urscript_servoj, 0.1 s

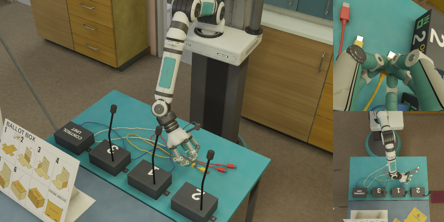R joints -9 58 91 -100 -42 154, 665 258 856, 18 69 -70, 86 -46 -23, 10, tips 0 -13 140, 5 -2 136, 7 9 139, -3 15 141, -13 -11 141. Torso joints 741. Base. Camera 1689 801 2053, -65 -42 -63, -54 84 -1
servoj([-0.1486, 1.0180, 1.5821, -1.7448, -0.7296, 2.6817])
rq_move(238)
set_thumb([0.000, -0.013, 0.140])
set_index([0.005, -0.002, 0.136])
set_middle([0.007, 0.009, 0.139])
set_ring([-0.003, 0.015, 0.141])
set_little([-0.013, -0.011, 0.141])
set_torso([0.741])
set_base([0.000, 0.000, 0.0000])

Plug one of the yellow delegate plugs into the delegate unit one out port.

servoj([-0.1363, 0.9167, 1.7804, -1.4139, -0.6003, 2.5467])
rq_move(255)
set_thumb([0.000, -0.008, 0.137])
set_index([-0.001, 0.000, 0.133])
set_middle([0.000, 0.000, 0.132])
set_ring([0.000, 0.000, 0.132])
set_little([0.001, 0.001, 0.131])
set_base([0.000, 0.000, -0.0002])
